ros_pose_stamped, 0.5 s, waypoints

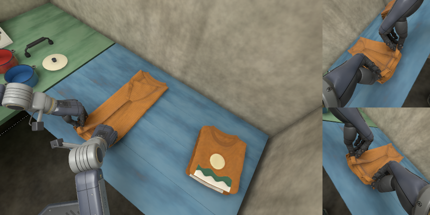R 470 48 837, -3 10 -99, 89 46 2, 1, tips 15 37 125, 21 53 126, 3 52 126, -13 48 121, -27 49 110. L 468 169 839, -3 -10 -99, -89 45 -2, 0, tips 16 -39 125, 22 -52 126, 5 -50 125, -12 -47 122, -28 -49 109. Base. Camera 354 -238 1531, 48 25 -84, 60 -79 11
right_pose: {position: {x: 0.4702, y: 0.0482, z: 0.8373}, orientation: {x: -0.520, y: -0.852, z: -0.038, w: 0.038}}
right_gripper: {position: 0.0007}
right_thumb: {thumb_x: 0.0155, thumb_y: 0.0370, thumb_z: 0.1254}
right_index: {index_x: 0.0213, index_y: 0.0534, index_z: 0.1262}
right_middle: {middle_x: 0.0030, middle_y: 0.0521, middle_z: 0.1255}
right_ring: {ring_x: -0.0128, ring_y: 0.0478, ring_z: 0.1213}
right_little: {little_x: -0.0271, little_y: 0.0491, little_z: 0.1096}
left_pose: {position: {x: 0.4679, y: 0.1695, z: 0.8394}, orientation: {x: 0.522, y: -0.851, z: 0.036, w: 0.039}}
left_gripper: {position: 0.0000}
left_thumb: {thumb_x: 0.0163, thumb_y: -0.0393, thumb_z: 0.1248}
left_index: {index_x: 0.0218, index_y: -0.0523, index_z: 0.1262}
left_middle: {middle_x: 0.0052, middle_y: -0.0498, middle_z: 0.1246}
left_ring: {ring_x: -0.0125, ring_y: -0.0474, ring_z: 0.1220}
left_little: {little_x: -0.0279, little_y: -0.0490, little_z: 0.1094}
base: {forward: 0.0000, left: 0.0000, turn_left: 0.000}

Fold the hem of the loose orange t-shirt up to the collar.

right_pose: {position: {x: 0.4719, y: 0.0490, z: 0.8516}, orientation: {x: -0.520, y: -0.852, z: -0.038, w: 0.038}}
right_gripper: {position: 0.0000}
right_thumb: {thumb_x: 0.0195, thumb_y: 0.0762, thumb_z: 0.1056}
right_index: {index_x: 0.0191, index_y: 0.0319, index_z: 0.1160}
right_middle: {middle_x: 0.0047, middle_y: 0.0411, middle_z: 0.1195}
right_ring: {ring_x: -0.0127, ring_y: 0.0474, ring_z: 0.1211}
right_little: {little_x: -0.0271, little_y: 0.0499, little_z: 0.1095}
left_pose: {position: {x: 0.4699, y: 0.1684, z: 0.8528}, orientation: {x: 0.521, y: -0.852, z: 0.036, w: 0.039}}
left_thumb: {thumb_x: 0.0197, thumb_y: -0.0756, thumb_z: 0.1054}
left_index: {index_x: 0.0186, index_y: -0.0309, index_z: 0.1158}
left_middle: {middle_x: 0.0042, middle_y: -0.0419, middle_z: 0.1205}
left_ring: {ring_x: -0.0125, ring_y: -0.0473, ring_z: 0.1219}
left_little: {little_x: -0.0278, little_y: -0.0495, little_z: 0.1094}
base: {forward: 0.0001, left: 0.0002, turn_left: 0.000}
